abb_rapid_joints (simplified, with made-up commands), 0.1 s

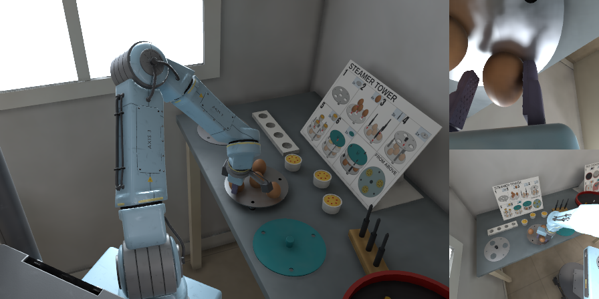R joints -38 43 -59 129 -91 -55 28, 474 -14 40, 15 14 -98, -99 -4 -16, 52. Torso joints 515. Base. Camera -368 -338 862, 73 31 -60, 41 -91 2
MoveAbsJ [-38.2,42.6,-59.0,128.8,-91.3,-55.0,27.9], v10, fine, tool0;
g_MoveTo 51.8;
Set_torso [514.8];
Set_base [0.0,0.0,0.0];

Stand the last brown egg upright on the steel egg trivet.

MoveAbsJ [-38.7,42.0,-59.4,129.2,-91.7,-54.9,28.0], v30, fine, tool0;
Set_base [-0.1,-0.1,0.0];
